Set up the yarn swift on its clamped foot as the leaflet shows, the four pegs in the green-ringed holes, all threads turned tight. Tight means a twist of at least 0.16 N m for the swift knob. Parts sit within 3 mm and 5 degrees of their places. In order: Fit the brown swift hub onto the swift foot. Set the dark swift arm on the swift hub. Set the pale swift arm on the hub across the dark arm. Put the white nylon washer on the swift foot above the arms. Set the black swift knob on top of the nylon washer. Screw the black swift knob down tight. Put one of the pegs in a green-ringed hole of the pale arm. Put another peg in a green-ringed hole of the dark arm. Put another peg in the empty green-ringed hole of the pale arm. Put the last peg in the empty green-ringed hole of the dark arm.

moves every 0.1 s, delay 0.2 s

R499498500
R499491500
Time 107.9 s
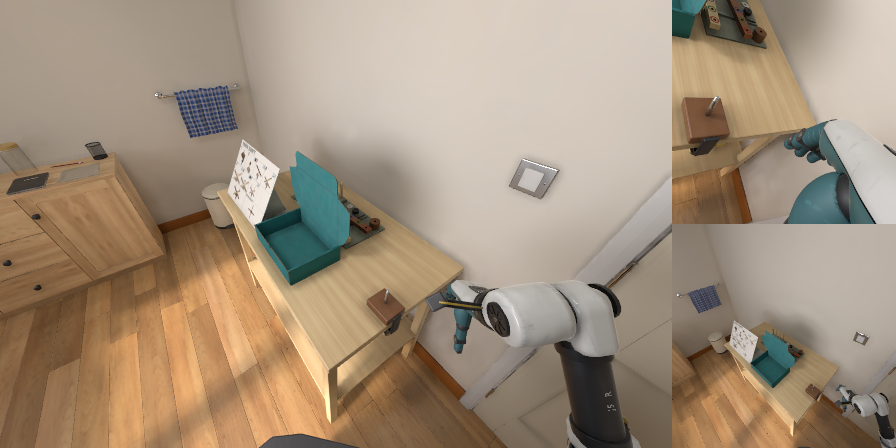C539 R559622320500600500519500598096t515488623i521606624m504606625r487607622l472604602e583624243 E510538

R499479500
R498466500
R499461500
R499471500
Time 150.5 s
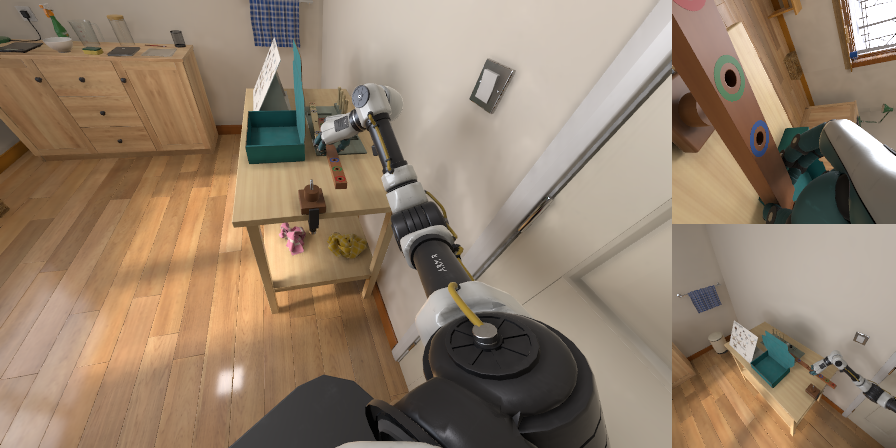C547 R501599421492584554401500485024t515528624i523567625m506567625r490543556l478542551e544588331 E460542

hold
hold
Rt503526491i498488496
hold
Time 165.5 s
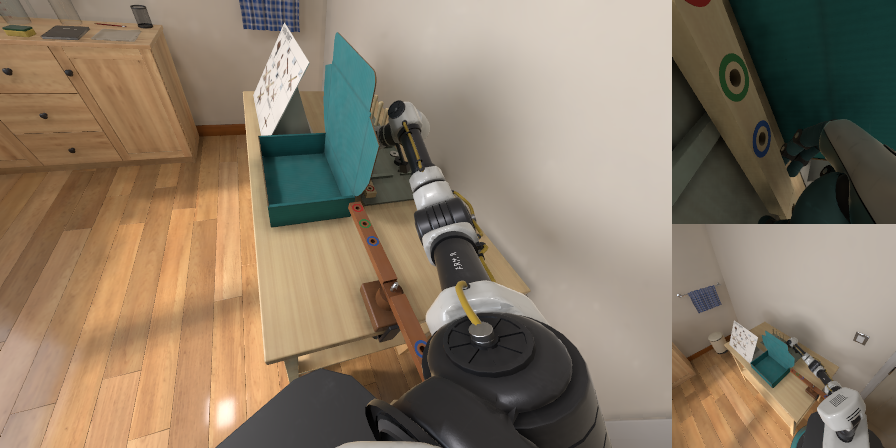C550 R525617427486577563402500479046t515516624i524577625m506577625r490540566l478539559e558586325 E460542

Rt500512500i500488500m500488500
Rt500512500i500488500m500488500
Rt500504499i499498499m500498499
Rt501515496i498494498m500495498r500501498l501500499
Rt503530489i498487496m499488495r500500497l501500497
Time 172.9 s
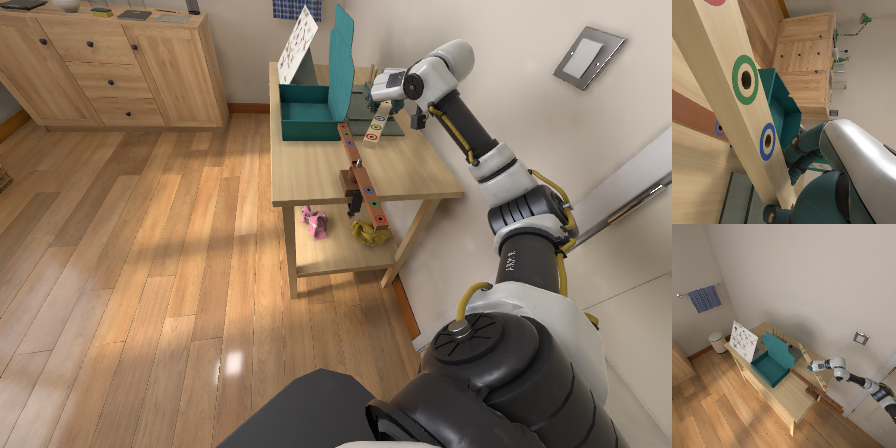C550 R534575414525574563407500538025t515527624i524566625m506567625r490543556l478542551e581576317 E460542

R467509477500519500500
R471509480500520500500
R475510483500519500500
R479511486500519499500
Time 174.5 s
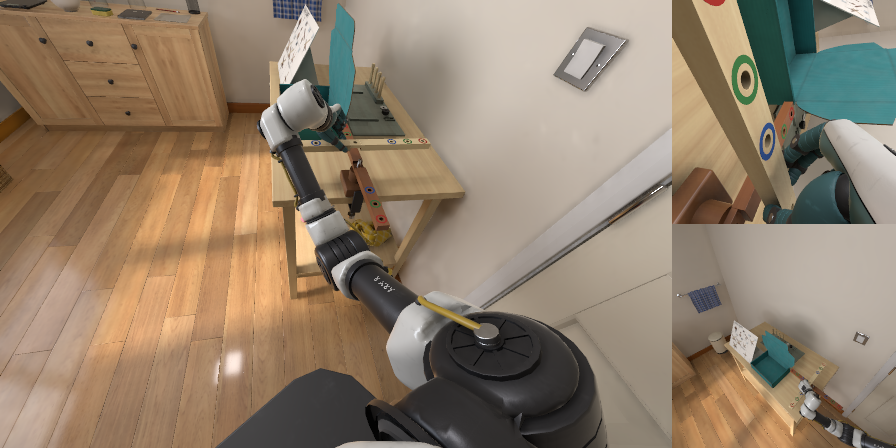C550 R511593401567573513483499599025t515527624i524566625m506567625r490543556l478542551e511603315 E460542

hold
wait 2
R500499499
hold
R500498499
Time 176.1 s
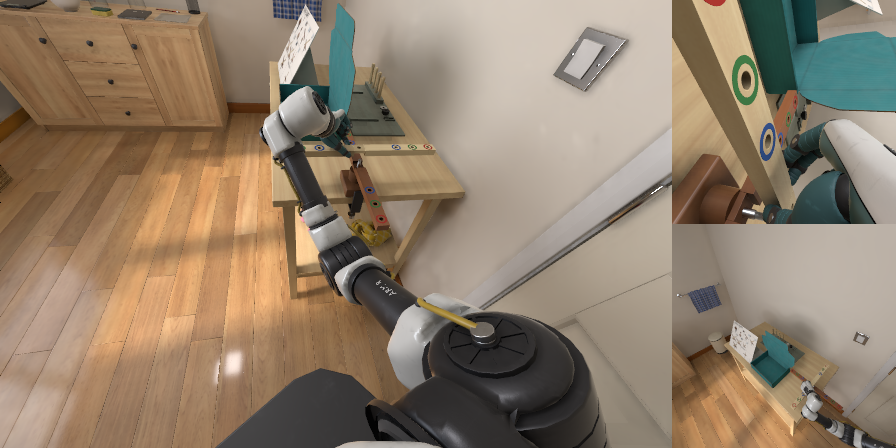C550 R515595396567573513483499599025t515527624i524566625m506567625r490543556l478542551e516608312 E460542

R499515498
R499516499
R500514498
R500511498
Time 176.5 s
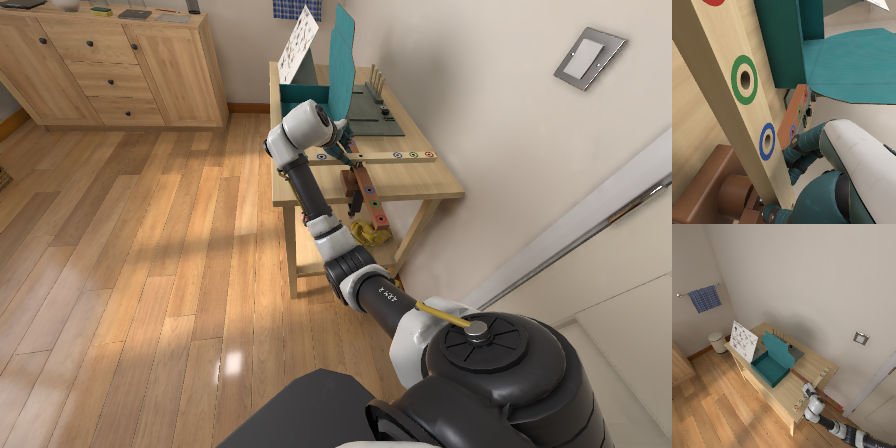C550 R516600395568573512483499599025t515527624i524566625m506567625r490543556l478542551e517611309 E460542

R500508499
R500505499t504525492m500487495
hold
hold
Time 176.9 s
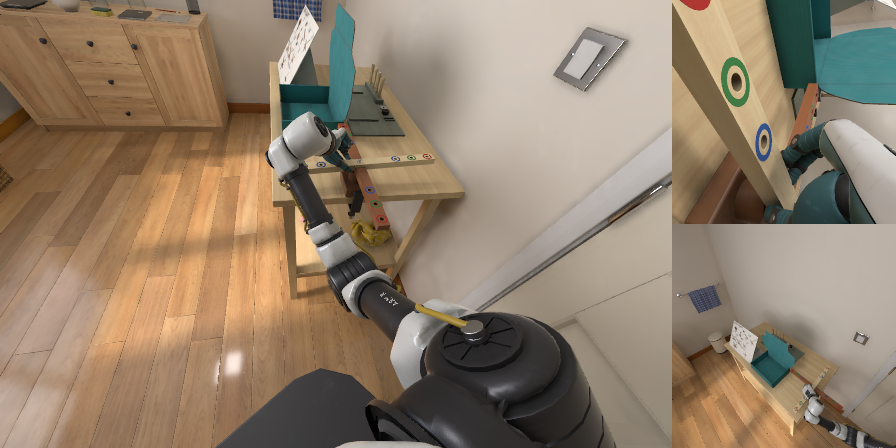C550 R516605395568572513483499599024t513527624i524566625m506567625r490543556l478542551e518613308 E460542

R500497499
R500493499
R500487499
R500482499
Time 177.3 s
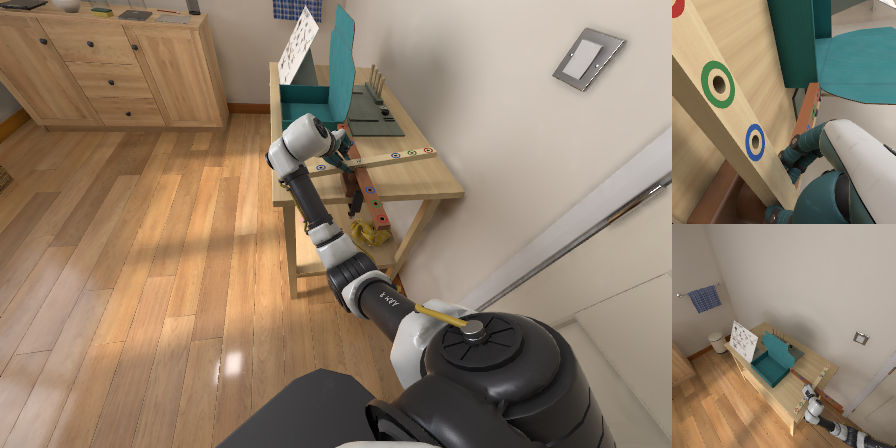C550 R516604395568572512483499599024t513527624i524566625m506567625r490543556l478542551e518612309 E460542

R500479498
R499479499501500501500
R496482504502500504500
R493484511502501507500
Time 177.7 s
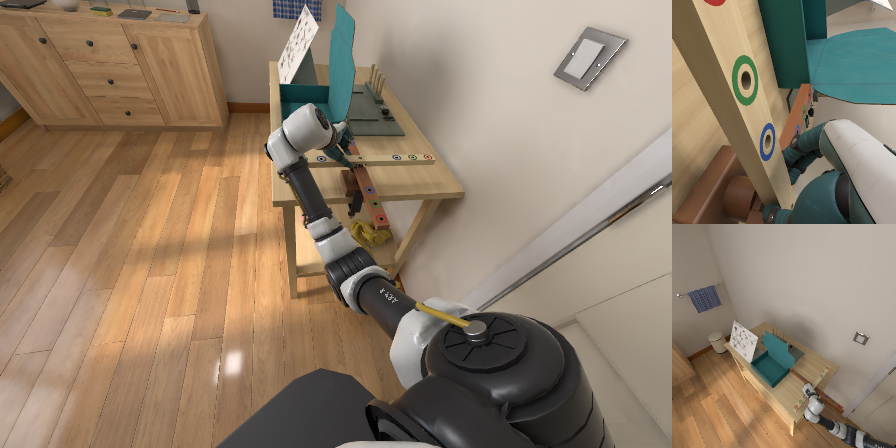C550 R516599395568573512483499599024t515527624i524566625m506567625r490543556l478542551e517610310 E460542

R491488515503502510500
R491492515503502510500
R494495509502501507500
hold
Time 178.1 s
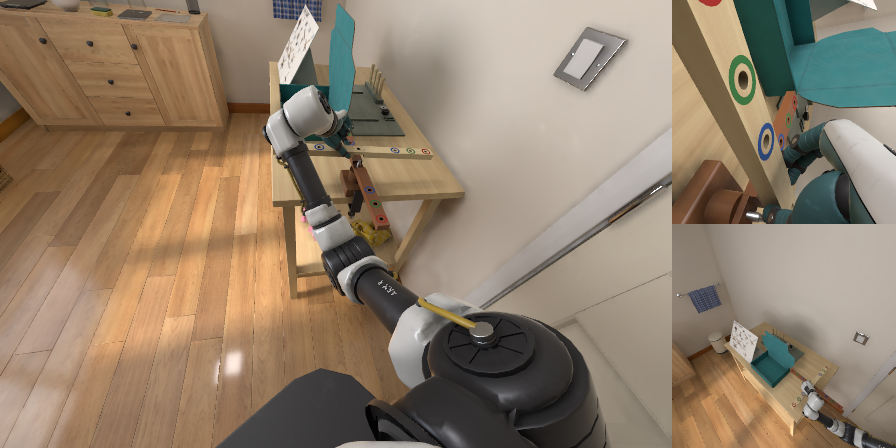C550 R513594400560579514485494599024t515527624i524566625m506567625r490543556l478542551e515604315 E460542

hold
Rt503524492m499488495
hold
R501498495500499498500
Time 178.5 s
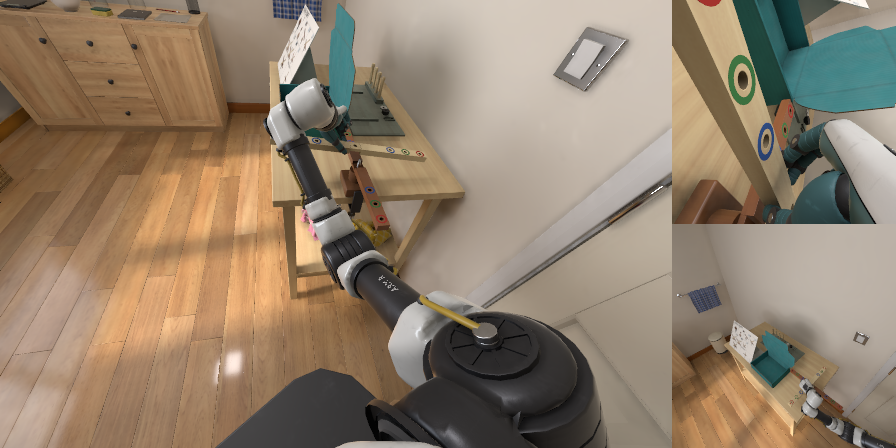C550 R512594401556582514486492599025t515527624i524566625m506567625r490543556l478542551e515604315 E460542

R504499490499499495500
R507501485498498492500
R510502482497498490500
R508505485498498491500
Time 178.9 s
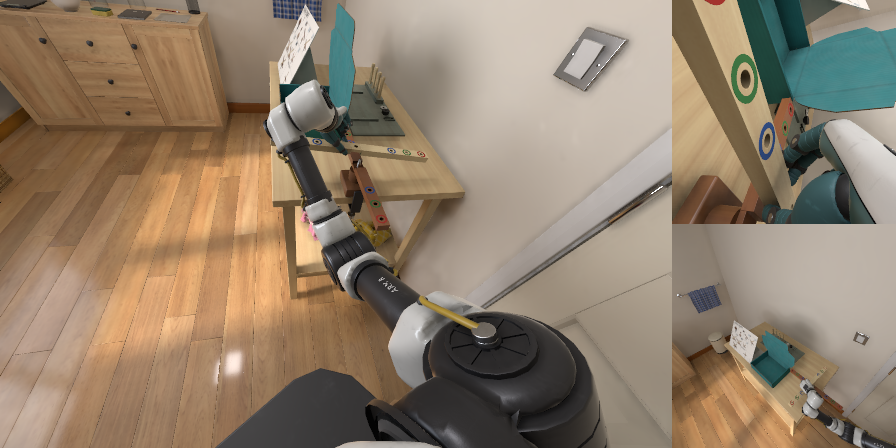C550 R513594399559579514485494599025t515527624i524566625m506566625r490543556l478542551e515606314 E460542

R505507491
R501511496
R500514498
R499516499
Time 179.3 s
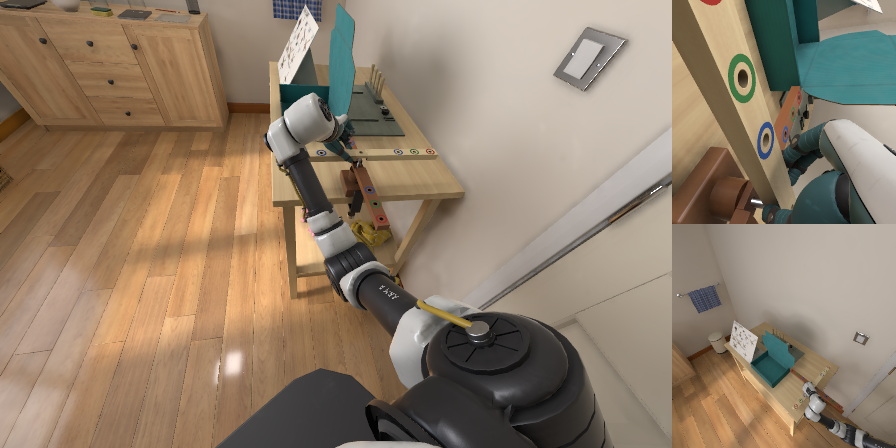C550 R516597395566574514482498598025t515527624i524566625m506566625r490543556l478542551e517610311 E460542

R500514499
R500511498
R500509498
R500505499t503526491
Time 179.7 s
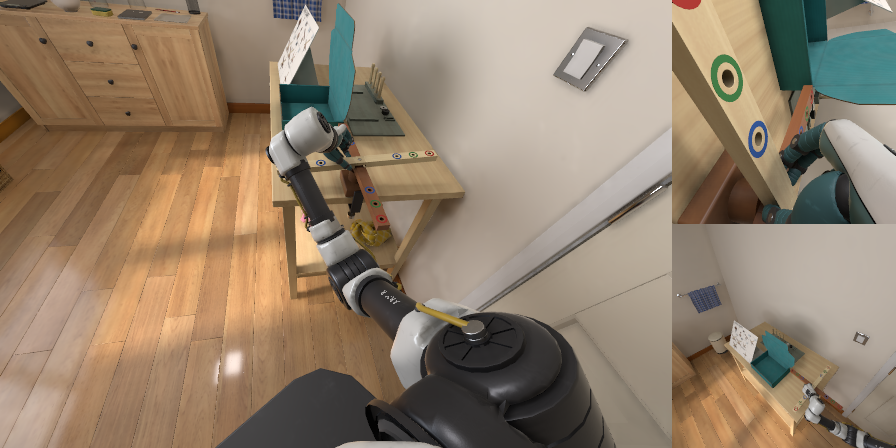C550 R516603395566574514482498598024t515527624i524566625m506566625r490543556l478542551e519613308 E460542

hold
R500502499
R500502499499500500500t506526491i498487496m500487495
hold
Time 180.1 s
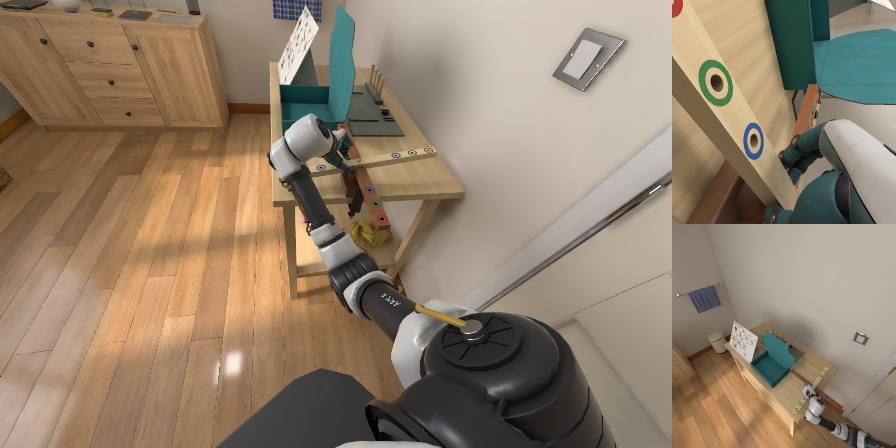C549 R516605395567573514482498598024t513527624i524566625m506567625r490543556l478542551e519613308 E460542

hold
R500497499
R500493499
R500487499
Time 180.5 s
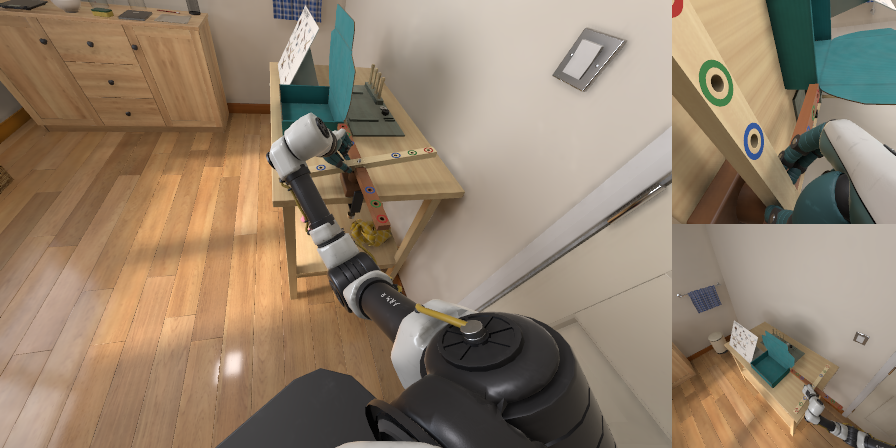C549 R516604395567573513482499598024t513527624i523566625m506567625r490543556l478542551e519613309 E460542

R500482499
R500479498
R499480499501500501500
R496482505501501504500
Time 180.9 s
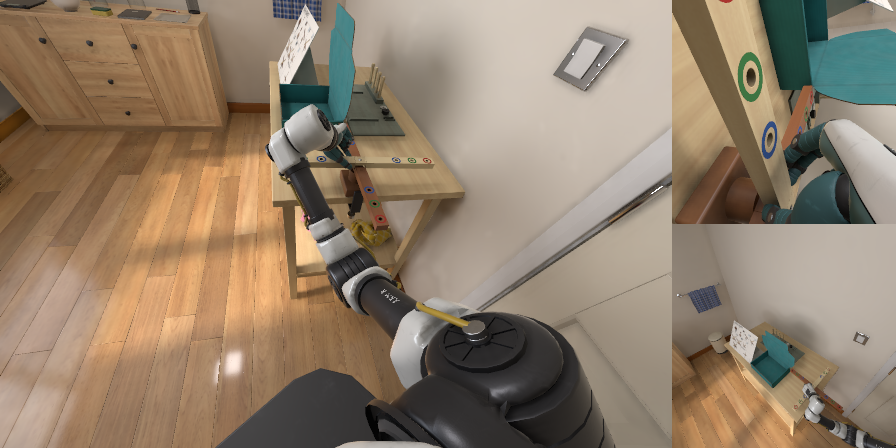C550 R516599395566574513482499598024t516527624i523566625m506566625r490543556l478542551e518610310 E460542

R493484511502501507500
R491488515502501510500
R490492514502501510500
R494495508
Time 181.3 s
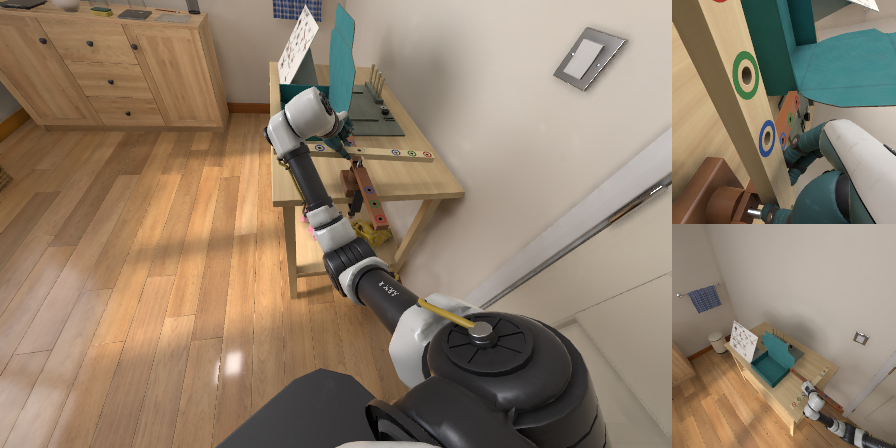C550 R513594399560579514483495599024t516527624i523566625m506566625r490543556l478542551e516605314 E460542

R497497502501500503500
hold
hold
R504498493499499496500
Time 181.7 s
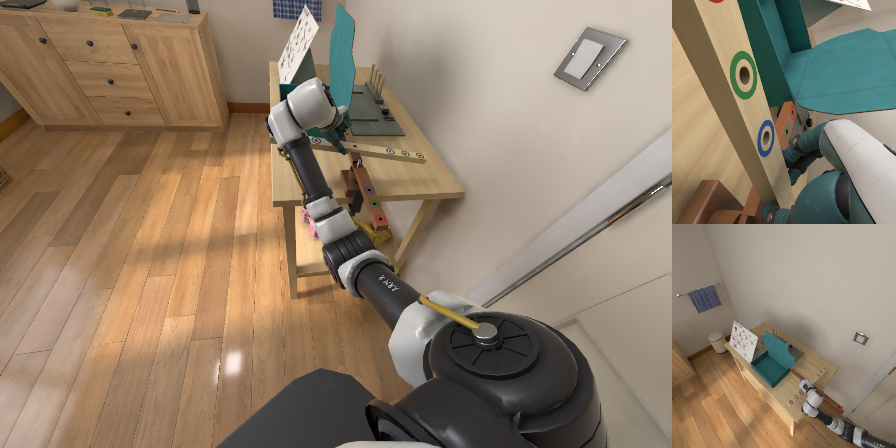C550 R511594401555583514485493599024t516527624i523566625m506566625r490543556l478542551e515604316 E460542

R507499487498498493500t501526491
R509501483498497490500
R510503483498497490500
R507506488498498493500
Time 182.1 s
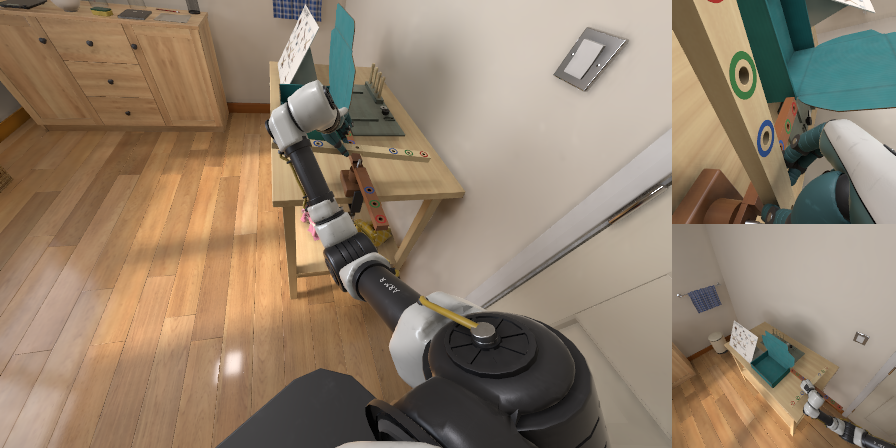C550 R514594398561578514482497598024t516527624i523566625m506566625r490543556l478542551e517606314 E460542

R503508494
R500513498
R499516499
R500516498
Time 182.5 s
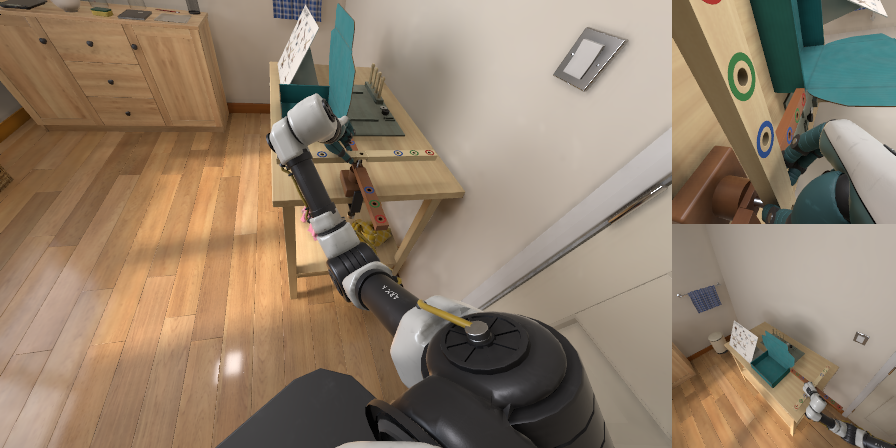C550 R516598395565575514480500598024t516527624i523566625m506566625r490543556l478542551e518610311 E460542

R500513498
R500508498
R500505498
R500502499
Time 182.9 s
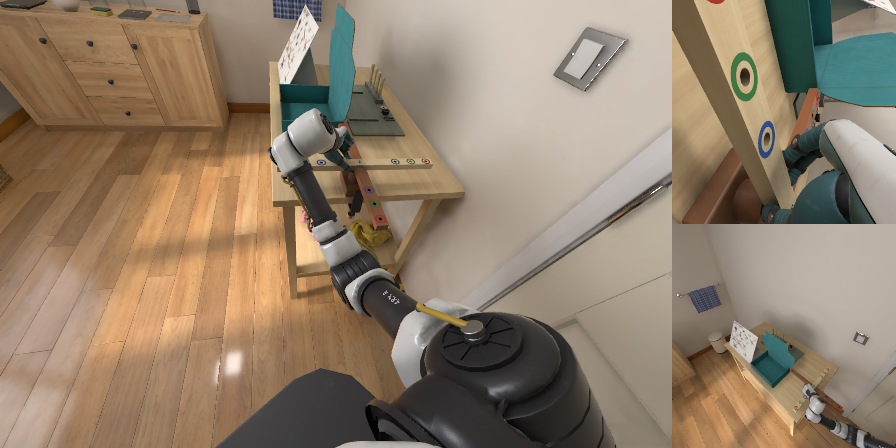C550 R516605395565575514480500598024t516527624i523566625m506566625r490543556l478542551e520612309 E460542

hold
hold
Rt501519494i499490497m500491496
Rt500507498i500497499m500497499
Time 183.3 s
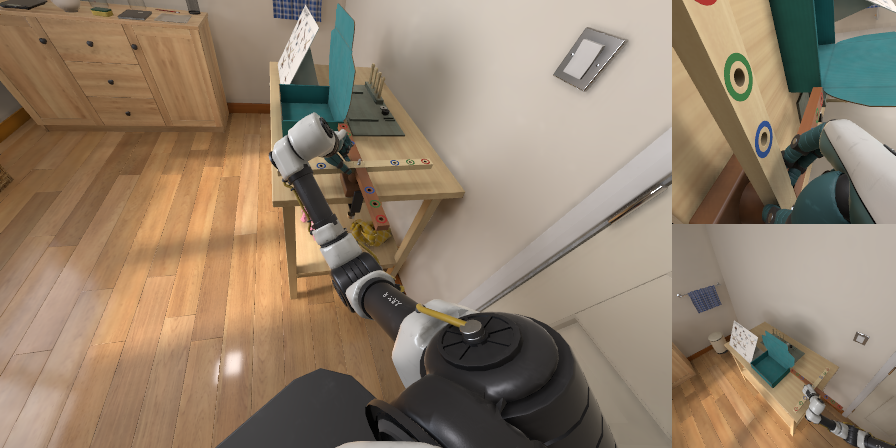C550 R516606395565575514480500598024t515527624i523566625m506566625r490543556l478542551e520613308 E460542

Rt500499500i500501500m500501500
Rt500497500i500503500m500503500
Rt500496500i500505500m500505500
Rt500491500i500509500m500509500r500499502l500498504
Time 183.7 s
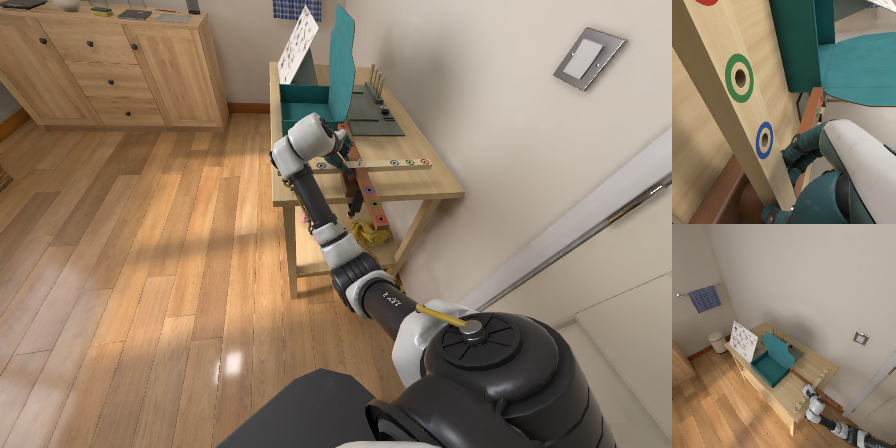C550 R516606395565575514480500598029t515524624i523568625m506568625r490543556l478542551e520613308 E460542

Rt500493500i500506500m500506500r500498506l500499503
Rt500497500r500499504l501498506
R500496498l500499503
R500488498r500500502l500500503
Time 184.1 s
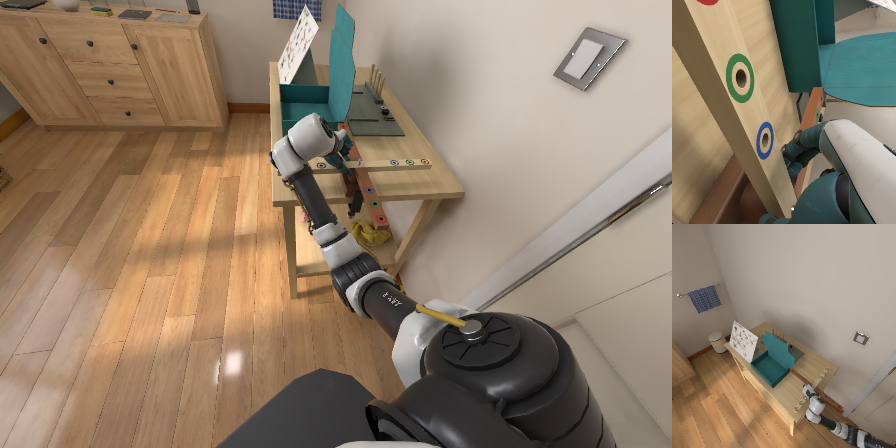C550 R516606395565575514480500598044t515517624i524575625m506576625r490541561l478540555e520613308 E460542

R500479499l500500502
R499473499r500500502
R500475499r500500502l501500501
R500483498r500500502l501500501
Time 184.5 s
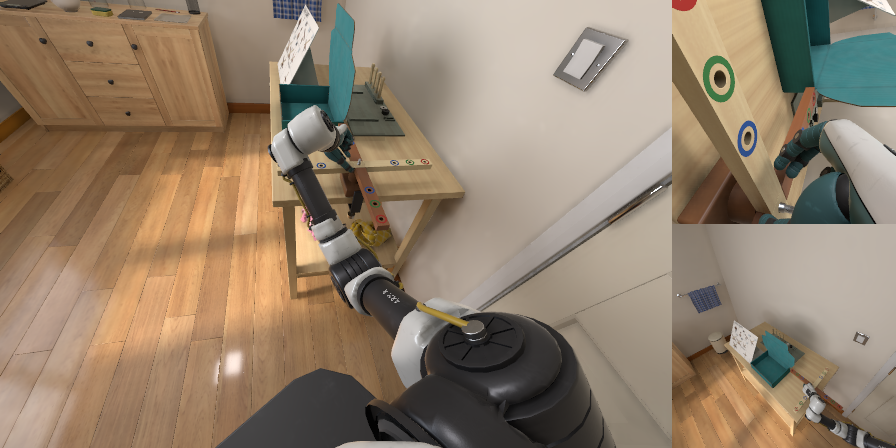C550 R516599395565575514480500598043t515518624i524575625m506576625r490541563l478540558e519610311 E460542

Rr500500502
Rl500499501
R499498499r500499501
hold
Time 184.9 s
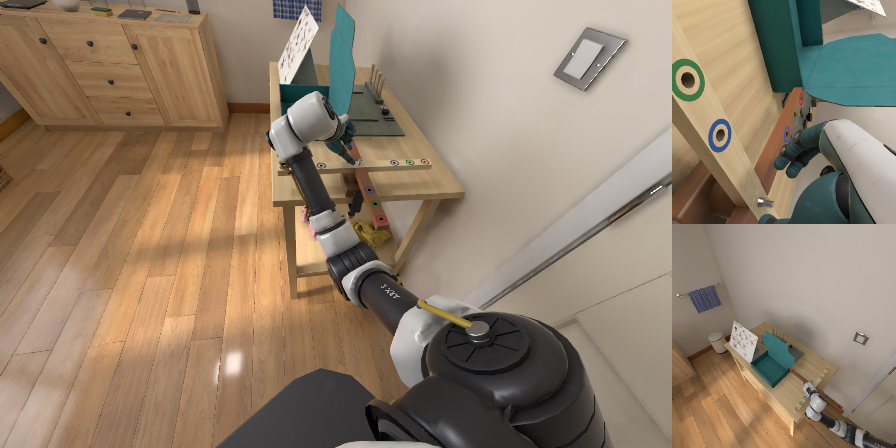C550 R516596395565575514480500598043t515518624i524575625m506576625r490541565l479539559e518609312 E460542

Rt500499500i500502500
Rt500493501i499509502m499491497
Rt500482501i496520501m498475480
Rt500475499i493523499m499470460
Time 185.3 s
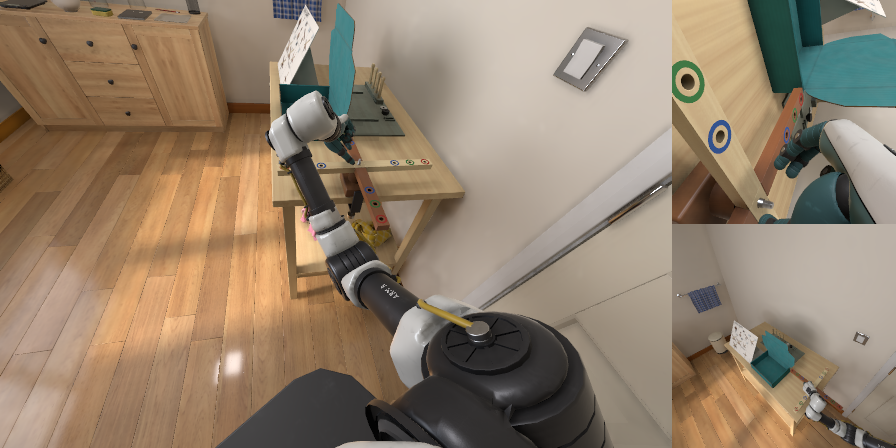C550 R516595395565575514480500598045t515516625i523579626m506573624r490540566l478539560e518608312 E460542

Rt500478498i494519497m501480461
Ri496510497
Rm501498491
Rm501500494
